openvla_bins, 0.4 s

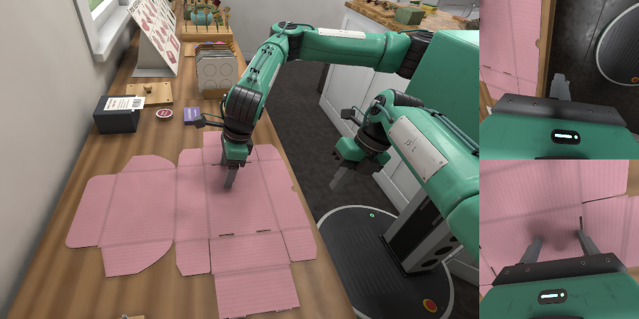R -37 35 697, -23 74 63, -16 -67 73, 75. L 232 61 621, -32 73 60, 93 14 33, 0. Base. Camera 1310, 5 -74 -67

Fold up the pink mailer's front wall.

154 119 140 128 128 128 174 128 128 128 128 128 128 0 128 128 128
